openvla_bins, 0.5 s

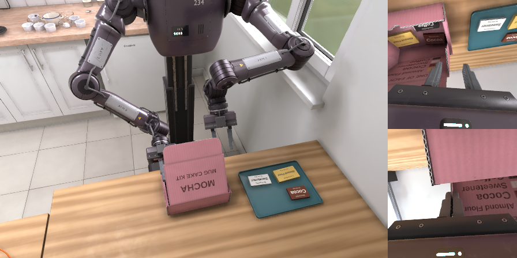R -100 172 854, 20 83 -52, 98 -16 13, 2. L 106 63 862, 15 98 15, 99 -15 -7, 41. Base. Camera 849, 2 -69 -73

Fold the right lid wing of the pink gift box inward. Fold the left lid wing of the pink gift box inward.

128 128 128 128 128 128 0 145 115 105 172 183 133 95 128 128 128
